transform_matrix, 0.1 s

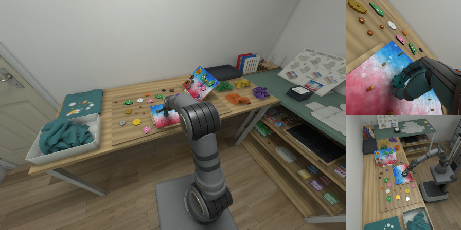R 572 46 53, 0 0 -100, 100 1 0, 29, tips 13 18 104, 17 61 105, 3 59 105. Base. Camera 18 139 622, 67 -17 -72, -25 -97 0
matrix: -0.012 1.000 0.002 0.572 1.000 0.012 0.002 0.046 0.002 0.002 -1.000 0.053; gripper: 0.029; thumb: 0.013 0.018 0.104; index: 0.017 0.061 0.105; middle: 0.003 0.059 0.105
base: 0.000 0.000 0.000

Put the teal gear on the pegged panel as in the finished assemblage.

matrix: -0.011 1.000 0.002 0.572 1.000 0.011 0.003 0.045 0.003 0.002 -1.000 0.046; gripper: 0.015; thumb: 0.015 0.037 0.099; index: 0.017 0.048 0.102; middle: 0.003 0.053 0.103
